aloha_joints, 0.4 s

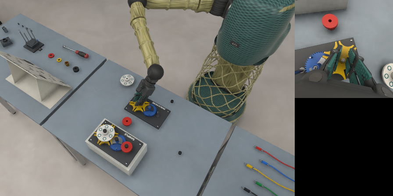R joints 101 46 70 105 65 73 88, 838 -233 63, 44 -17 -88, -38 -92 -1, 21. Torso joints 563. Camera 1325 259 1173, -41 -35 -84, -65 76 0
[1.765, 0.795, 1.228, 1.832, 1.143, 1.274, 1.537, 0.19, 0.563]

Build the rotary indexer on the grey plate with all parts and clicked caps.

[1.764, 0.795, 1.227, 1.831, 1.142, 1.273, 1.537, 0.31, 0.563]
